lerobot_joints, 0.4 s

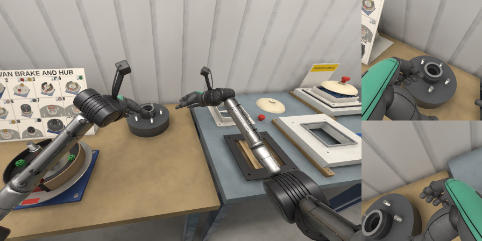R joints 48 18 -20 79 45 -58 62, 695 -98 133, 19 83 -53, 91 -35 -22, 73, tips 15 3 125, 21 91 125, 4 91 125, -13 92 122, -27 93 108. L joints 49 30 -40 118 17 -85 108, 575 61 194, 43 -60 -68, -76 -64 9, 74, tips 15 -3 124, 21 -91 125, 4 -92 125, -12 -92 122, -28 -94 108. Torso joints 229. Base. Head -8 32. Camera 151 -13 490, 76 -12 -64, -14 -99 2
{"right_j1.pos": 48.0, "right_j2.pos": 17.9, "right_j3.pos": -19.5, "right_j4.pos": 79.1, "right_j5.pos": 44.6, "right_j6.pos": -58.3, "right_j7.pos": 61.7, "right_grip.pos": 76, "right_thumb_x.pos": 15.1, "right_thumb_y.pos": 3.0, "right_thumb_z.pos": 124.7, "right_index_x.pos": 20.9, "right_index_y.pos": 90.8, "right_index_z.pos": 125.3, "right_middle_x.pos": 4.0, "right_middle_y.pos": 91.3, "right_middle_z.pos": 125.3, "right_ring_x.pos": -12.6, "right_ring_y.pos": 91.8, "right_ring_z.pos": 121.5, "right_little_x.pos": -27.4, "right_little_y.pos": 93.3, "right_little_z.pos": 107.6, "left_j1.pos": 48.9, "left_j2.pos": 30.0, "left_j3.pos": -40.0, "left_j4.pos": 118.3, "left_j5.pos": 17.0, "left_j6.pos": -84.9, "left_j7.pos": 107.7, "left_grip.pos": 77, "left_thumb_x.pos": 15.0, "left_thumb_y.pos": -2.6, "left_thumb_z.pos": 124.4, "left_index_x.pos": 20.8, "left_index_y.pos": -90.8, "left_index_z.pos": 125.2, "left_middle_x.pos": 4.1, "left_middle_y.pos": -91.7, "left_middle_z.pos": 125.0, "left_ring_x.pos": -12.3, "left_ring_y.pos": -92.2, "left_ring_z.pos": 122.0, "left_little_x.pos": -27.6, "left_little_y.pos": -93.5, "left_little_z.pos": 107.6, "t1.pos": 229.2, "forward.pos": 0.0, "left.pos": 0.0, "turn_left.pos": 0.0, "pan.pos": -8.3, "tilt.pos": 31.8}

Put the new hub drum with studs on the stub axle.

{"right_j1.pos": 52.0, "right_j2.pos": 10.0, "right_j3.pos": -28.4, "right_j4.pos": 71.9, "right_j5.pos": 24.0, "right_j6.pos": -53.9, "right_j7.pos": 91.8, "right_grip.pos": 77, "right_thumb_x.pos": 15.4, "right_thumb_y.pos": 1.8, "right_thumb_z.pos": 124.6, "right_index_x.pos": 20.9, "right_index_y.pos": 91.0, "right_index_z.pos": 125.2, "right_middle_x.pos": 4.0, "right_middle_y.pos": 91.9, "right_middle_z.pos": 125.9, "right_ring_x.pos": -12.6, "right_ring_y.pos": 91.6, "right_ring_z.pos": 121.5, "right_little_x.pos": -27.3, "right_little_y.pos": 93.6, "right_little_z.pos": 108.2, "left_j1.pos": 45.6, "left_j2.pos": 27.2, "left_j3.pos": -39.4, "left_j4.pos": 109.4, "left_j5.pos": 6.6, "left_j6.pos": -80.3, "left_j7.pos": 120.4, "left_grip.pos": 77, "left_thumb_x.pos": 15.1, "left_thumb_y.pos": -2.8, "left_thumb_z.pos": 124.0, "left_index_x.pos": 20.8, "left_index_y.pos": -91.0, "left_index_z.pos": 125.1, "left_middle_x.pos": 4.1, "left_middle_y.pos": -91.8, "left_middle_z.pos": 125.1, "left_ring_x.pos": -12.3, "left_ring_y.pos": -92.1, "left_ring_z.pos": 122.0, "left_little_x.pos": -27.7, "left_little_y.pos": -93.6, "left_little_z.pos": 107.3, "t1.pos": 228.5, "forward.pos": 0.0, "left.pos": 0.1, "turn_left.pos": 0.0, "pan.pos": -8.3, "tilt.pos": 31.8}
